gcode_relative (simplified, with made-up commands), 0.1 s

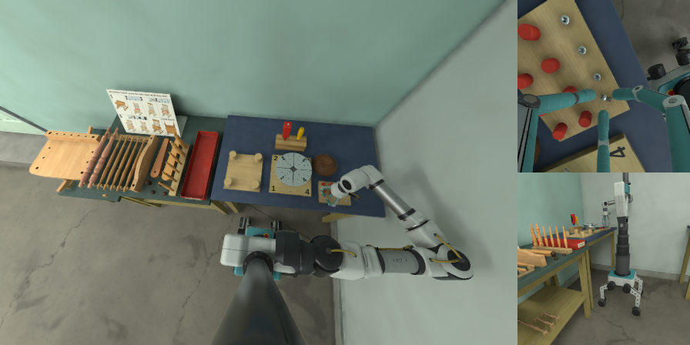R 325 -365 883, -1 0 -100, -53 85 0, 26, tips 0 -19 200, 17 10 200, -17 9 200. Base. Camera 62 -5 1851, 36 4 -93, 11 -99 -1

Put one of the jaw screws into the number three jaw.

G91 G1 X0.1 Y0.0 Z-2.3 A0.0 B0.0 C0.0 S25.7
